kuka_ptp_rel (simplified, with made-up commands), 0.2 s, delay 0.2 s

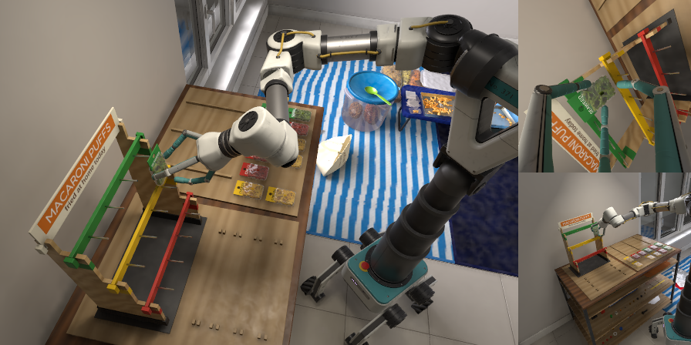R joints 72 48 -78 106 28 -100 -23, 711 -372 331, 54 -54 -65, 39 84 -38, 59, tips 0 -37 199, 30 17 199, -31 18 199. Torso joints 442. Base. Camera 844 189 1020, -37 -50 -79, -83 55 4

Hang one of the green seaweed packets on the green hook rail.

PTP_REL {A1 -0.11, A2 -0.49, A3 -0.56, A4 -1.52, A5 -1.18, A6 0.64, A7 0.12}
GRIP(55.4)
